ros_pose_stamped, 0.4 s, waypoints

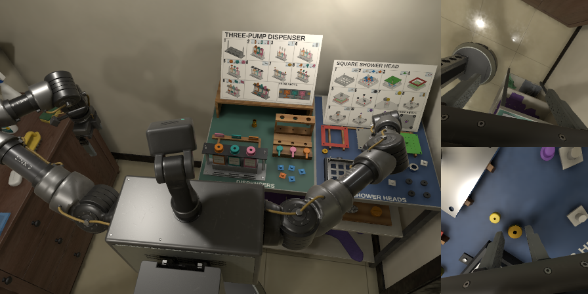R 532 -635 878, 0 1 -100, -64 -77 -1, 36. L 380 420 1166, 0 0 -100, 99 16 0, 110. Base. Camera -260 -150 2057, 58 11 -81, 11 -99 -6
right_pose: {position: {x: 0.5323, y: -0.6347, z: 0.8777}, orientation: {x: -0.940, y: 0.342, z: 0.000, w: 0.004}}
right_gripper: {position: 0.0362}
left_pose: {position: {x: 0.3800, y: 0.4201, z: 1.1664}, orientation: {x: 0.650, y: 0.760, z: 0.001, w: 0.000}}
left_gripper: {position: 0.1100}
base: {forward: 0.0000, left: 0.0000, turn_left: 0.000}

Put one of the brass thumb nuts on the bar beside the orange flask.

right_pose: {position: {x: 0.5328, y: -0.6350, z: 0.8633}, orientation: {x: -0.938, y: 0.346, z: -0.001, w: 0.004}}
right_gripper: {position: 0.0355}
left_pose: {position: {x: 0.3801, y: 0.4201, z: 1.1664}, orientation: {x: 0.651, y: 0.759, z: 0.000, w: 0.001}}
base: {forward: -0.0002, left: 0.0000, turn_left: 0.000}
